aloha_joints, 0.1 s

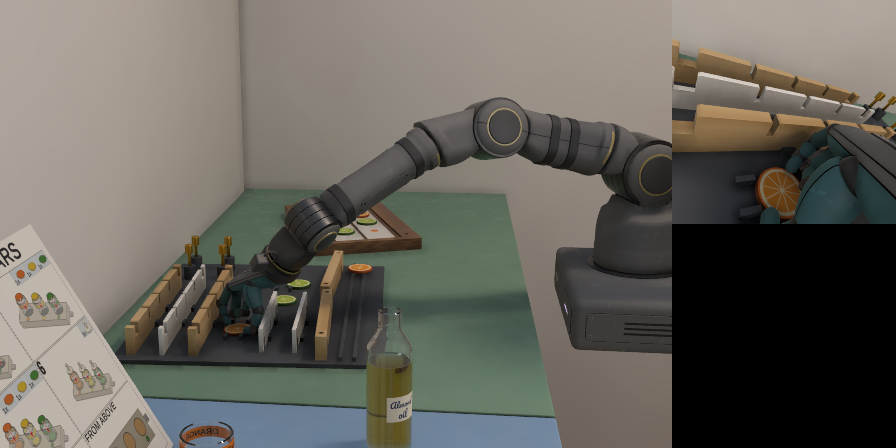R joints -17 67 15 53 -61 44 105, 674 204 849, 18 21 -96, 76 -65 0, 24, tips 13 14 91, 14 63 91, 5 37 55. Torso joints 551. Base. Camera 345 1515 1370, 13 -96 -25, -99 -13 -1
[-0.303, 1.166, 0.253, 0.927, -1.063, 0.763, 1.835, 0.30, 0.013, 0.014, 0.091, 0.014, 0.063, 0.091, 0.005, 0.037, 0.055, 0.551, 0.000, 0.000, 0.000]

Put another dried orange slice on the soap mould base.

[-0.296, 1.123, 0.264, 0.944, -1.048, 0.783, 1.810, 0.11, 0.013, 0.016, 0.090, 0.014, 0.060, 0.091, 0.005, 0.038, 0.055, 0.551, 0.000, 0.000, 0.000]
